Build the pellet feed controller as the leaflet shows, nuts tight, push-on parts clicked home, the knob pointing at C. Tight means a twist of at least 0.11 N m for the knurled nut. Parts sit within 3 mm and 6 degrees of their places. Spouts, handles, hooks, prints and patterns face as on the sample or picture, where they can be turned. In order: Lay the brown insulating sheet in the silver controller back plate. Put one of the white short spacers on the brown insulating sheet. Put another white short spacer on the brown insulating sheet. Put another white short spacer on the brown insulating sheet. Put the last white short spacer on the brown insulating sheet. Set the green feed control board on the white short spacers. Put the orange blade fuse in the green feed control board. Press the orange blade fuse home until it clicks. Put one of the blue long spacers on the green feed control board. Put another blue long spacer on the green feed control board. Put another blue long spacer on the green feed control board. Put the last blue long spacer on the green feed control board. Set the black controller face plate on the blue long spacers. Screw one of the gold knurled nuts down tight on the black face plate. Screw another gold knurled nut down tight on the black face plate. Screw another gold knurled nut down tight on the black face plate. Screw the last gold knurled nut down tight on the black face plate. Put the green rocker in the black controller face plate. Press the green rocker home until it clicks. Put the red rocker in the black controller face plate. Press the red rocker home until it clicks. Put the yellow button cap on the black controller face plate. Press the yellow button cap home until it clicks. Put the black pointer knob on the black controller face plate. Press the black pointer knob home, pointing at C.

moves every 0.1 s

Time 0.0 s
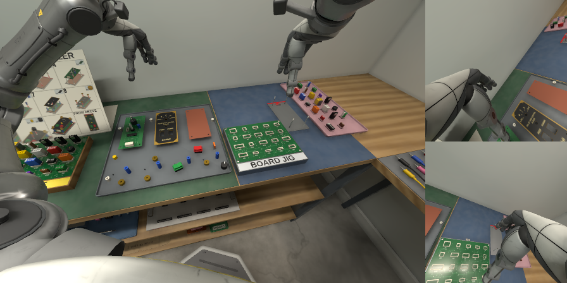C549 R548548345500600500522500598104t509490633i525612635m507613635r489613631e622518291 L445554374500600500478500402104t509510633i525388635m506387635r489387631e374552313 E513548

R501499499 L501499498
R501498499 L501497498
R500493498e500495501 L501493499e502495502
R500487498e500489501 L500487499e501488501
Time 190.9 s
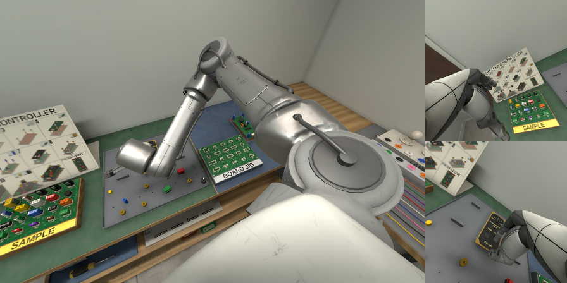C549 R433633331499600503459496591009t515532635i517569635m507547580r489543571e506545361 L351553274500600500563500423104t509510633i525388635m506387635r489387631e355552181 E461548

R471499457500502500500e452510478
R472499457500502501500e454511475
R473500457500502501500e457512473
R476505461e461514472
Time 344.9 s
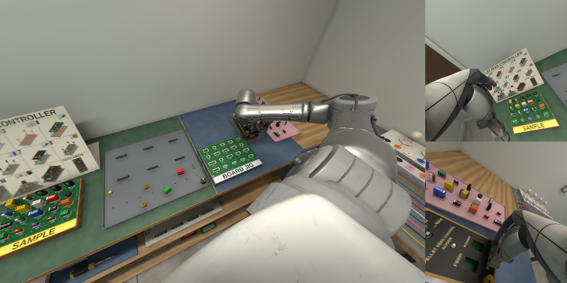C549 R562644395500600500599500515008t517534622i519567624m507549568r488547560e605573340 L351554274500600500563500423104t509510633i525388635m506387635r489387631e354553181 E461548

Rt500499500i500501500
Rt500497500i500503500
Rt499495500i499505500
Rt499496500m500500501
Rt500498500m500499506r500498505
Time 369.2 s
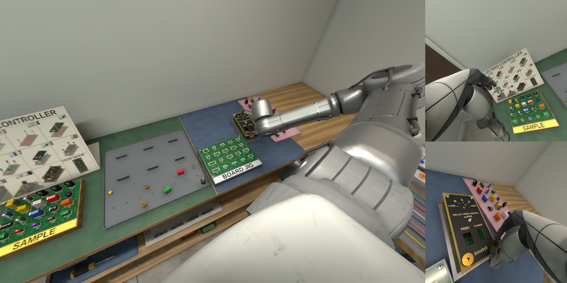C549 R562644396500600500559500580008t517534623i519568624m507547580r489544571e614550334 L350555274500600500563500423104t509510633i525388635m506387635r489387631e354553181 E461548

Rt500501499i500495500
R500499499500502500500i500495500
R500499499500513500500t501507498i501495498
R500500499500524500500t502520493i503484491m500500497r500500497
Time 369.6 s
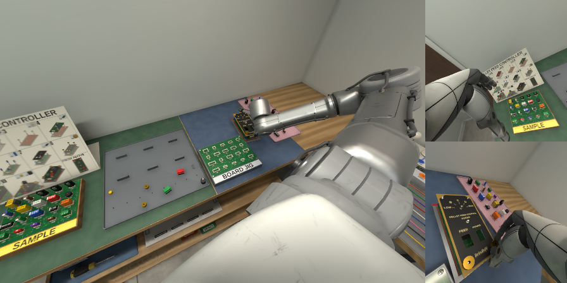C549 R562644396500600500569500572005t517534622i519565624m507547580r489544571e613552335 L350555274500600500563500423104t509510633i525388635m506387635r489387631e354553181 E461548

R500500499500529500500t504531486i506474483
R500499499500531500500t504534483i506472480m500500496r500500497
R500499499500531499500t504533484i506472482m500500497r500500497
R500499500500529499500t504533484m500500497r500500497e483522512
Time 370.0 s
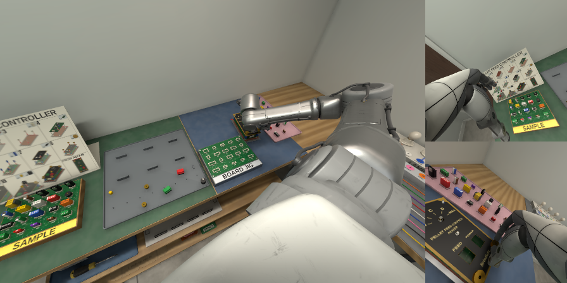C549 R562645395500600500593500536003t517536622i520564623m507547575r489544567e608563339 L350555274500600500563500423104t509510633i525388635m506387635r489387631e354553181 E461548

R500499500500518500500t504533484m500500497r500500497
R500499500500507500500t504533484m500500497r500500497
Rt504533484m500500497r500501497
R501499500t504533483m500500497r500501497
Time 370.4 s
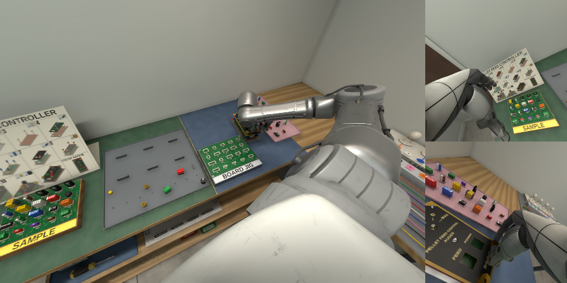C549 R562644395500600500597500525003t517536622i520564623m507547572r489544563e606566341 L350554274500600500563500423104t509510633i525388635m506387635r489387631e354553181 E461548

Rt503525489i504478487r500500498
Rt501509497i501492496m500500501r500499501
Rt500499500i500500501
Ri501501500
Ri500501500r500500501
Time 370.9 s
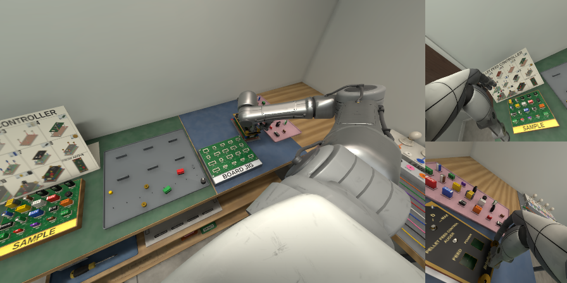C549 R562644396500600500597500525006t517533623i519565624m507547572r489544564e606566340 L350554274500600500563500423104t509510633i525388635m506387635r489387631e354553181 E461548

Rt500500499i500501499
Rt500498500i500503500
Rt499495500i499507500m500500503r500500502
Rt499495500i498506500m500500505r500500504
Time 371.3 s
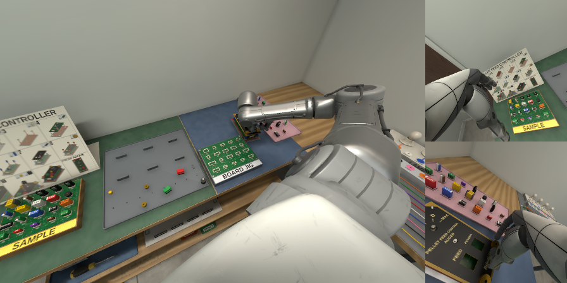C549 R562644395500600500597500525012t516530622i519570623m507547574r489544565e606566340 L351554274500600500563500423104t509510633i525388635m506387635r489387631e354553181 E461548

Rt499497500m500500506r500500505
R500498499i499501500m500500505r500500505
R500495499t500501500
R500491499
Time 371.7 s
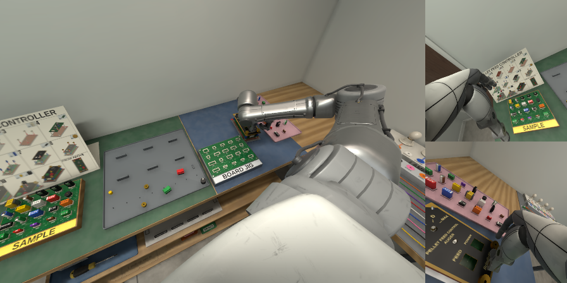C549 R562643396500600500597500525015t516529622i518572623m507547579r489544571e606565340 L350554274500600500563500423104t509510633i525388635m506387635r489387631e354553181 E461548

R500486498
R501483498
R501480499
R500480499m500500501
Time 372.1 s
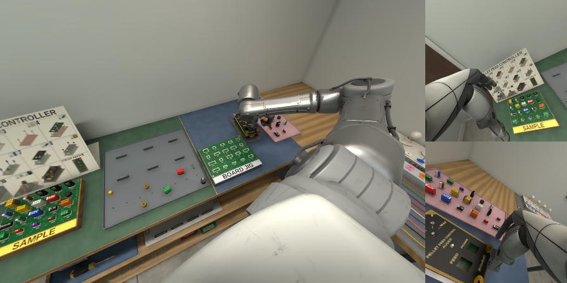C549 R562636395500600500597500525014t516529622i518572623m507547579r489544571e607561340 L351554274500600500563500423104t509510633i525388635m506387635r489387631e354553181 E461548

R500487499
R500495499
hold
hold
hold
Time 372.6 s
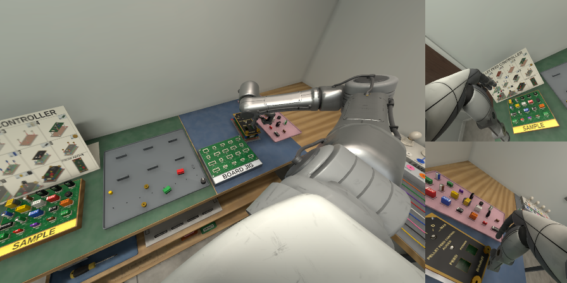C549 R562634396500600500597500525014t516529622i518572623m507547580r489544571e607559340 L350554274500600500563500423104t509510633i525388635m506387635r489387631e354553181 E461548

Re496488505
Re493478508
Re493476508
Re492478507 Le500500502
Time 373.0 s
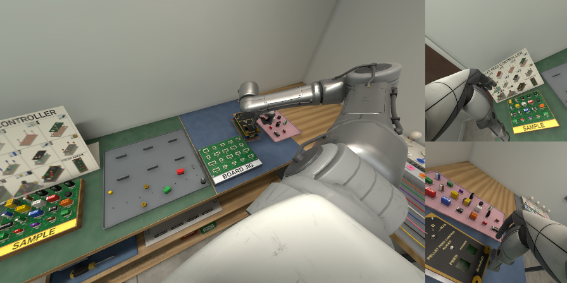C549 R562634396500600500597500525014t516529622i518572623m507547580r489544571e605551343 L350554274500600500563500423104t509510633i525388635m506387635r489387631e354553181 E461548

Re492481506
Re490482507
Re491484506
Re492485505
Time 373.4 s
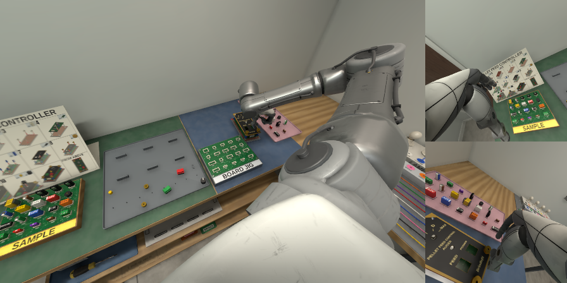C549 R562634396500600500597500525014t516529622i518572623m507547580r489544571e602542345 L351554274500600500563500423104t509510633i525388635m506387635r489387631e354553181 E461548

Re492488505
Re492489505
Re490488506
Re491489505
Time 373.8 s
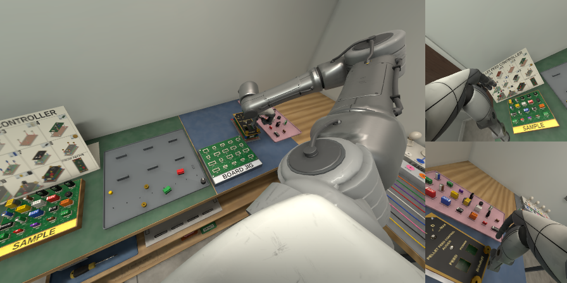C549 R562634395500600500597500525014t516529622i518572623m507547580r489544571e599537346 L351555274500600500563500423104t509510633i525388635m506387635r489387631e354553181 E461548

hold
hold
hold
hold
B499496503
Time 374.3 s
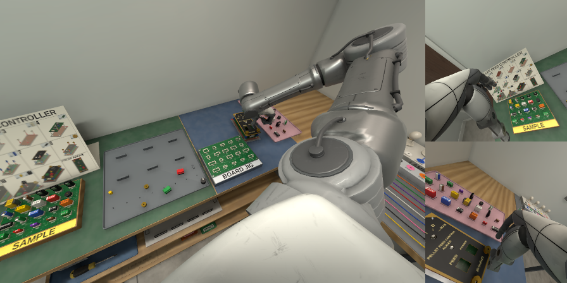C549 R562634395500600500597500525014t516529622i518572623m507547580r489544571e598535347 L351554274500600500563500423104t509510633i525388635m506387635r489387631e354553181 E461548

B495484509
B490469518
B486456525
B484449529
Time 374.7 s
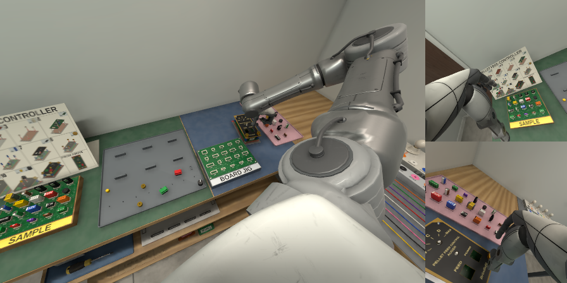C548 R563633396500600501597499525014t516529622i518572623m507547580r489544571e601535347 L351555275501600500563500423104t509510633i525388635m506387635r489387631e357553182 E461548

B483447530
B485450528
B488459524
B492473516
